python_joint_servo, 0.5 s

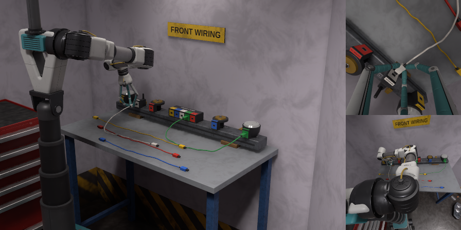R joints 74 16 -98 86 62 -77 -20, 646 4 100, 21 -6 -98, -8 99 -8, 14, tips 0 -17 199, 9 8 197, -9 9 197. Torso joints 527. Base. Camera -1344 -1517 885, 81 50 -32, 52 -85 0
arm.servo_j([1.298, 0.282, -1.711, 1.496, 1.086, -1.341, -0.342])
arm.gripper.move(0.014)
arm.move_thumb(0.000, -0.017, 0.199)
arm.move_index(0.009, 0.008, 0.197)
arm.move_middle(-0.009, 0.009, 0.197)
torso.move(0.527)
base.move(0.000, 0.000, 0.000)

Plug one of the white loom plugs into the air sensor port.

arm.servo_j([1.301, 0.257, -1.701, 1.415, 1.107, -1.326, -0.400])
arm.gripper.move(0.000)
arm.move_thumb(0.000, -0.002, 0.194)
arm.move_index(-0.002, -0.001, 0.192)
arm.move_middle(0.002, -0.001, 0.192)
